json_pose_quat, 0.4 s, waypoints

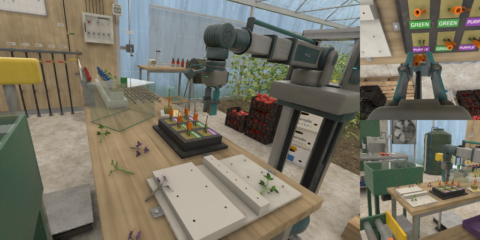R 713 66 994, -1 -1 -100, -1 -100 1, 22. Camera 1099 543 1174, -46 -81 -35, -88 47 7
{"arm": {"position": [0.713, 0.066, 0.994], "rotation": [0.004, 1.000, -0.004, -0.006], "gripper": 0.022}}

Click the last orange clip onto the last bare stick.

{"arm": {"position": [0.714, 0.066, 0.983], "rotation": [0.005, 1.000, -0.009, -0.002], "gripper": 0.019}}
